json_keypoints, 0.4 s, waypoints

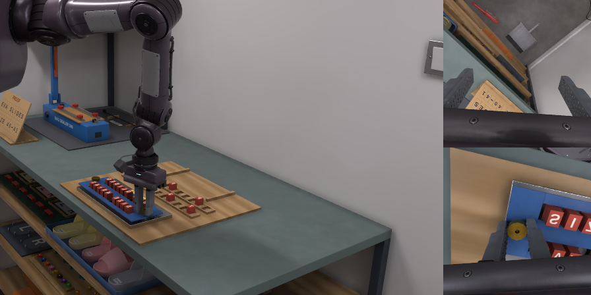R 106 -450 48, -1 0 -100, 44 90 0, 24. L 442 320 364, 0 0 -100, 0 100 0, 110. Base. Camera -1255 -801 683, 95 10 -31, 13 -99 5
{"right": {"points": [107.1, -450.9, 167.9, 96.0, -469.9, 48.0, 115.3, -430.8, 47.9]}, "left": {"points": [442.3, 319.3, 484.3, 442.3, 384.5, 364.4, 442.2, 254.5, 364.2]}, "base": [0.0, 0.0, 0.000]}

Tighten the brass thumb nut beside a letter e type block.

{"right": {"points": [108.3, -451.1, 167.4, 98.5, -453.1, 47.4, 118.0, -447.9, 47.5]}, "left": {"points": [442.2, 319.2, 484.3, 442.3, 384.3, 364.4, 442.2, 254.3, 364.3]}, "base": [-0.2, 0.4, 0.000]}
